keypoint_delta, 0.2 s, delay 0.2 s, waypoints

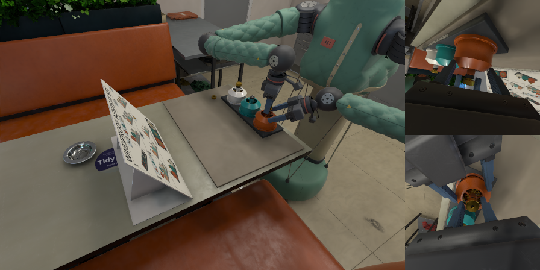R 279 488 701, 0 100 0, -49 0 -87, 37. L 300 513 690, -77 56 32, -38 1 -93, 73. Base. Camera 1351, 1 68 74, 100 -1 0

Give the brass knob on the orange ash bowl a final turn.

R500495499461500506537500494 L497506501504502503500503495 B500500500
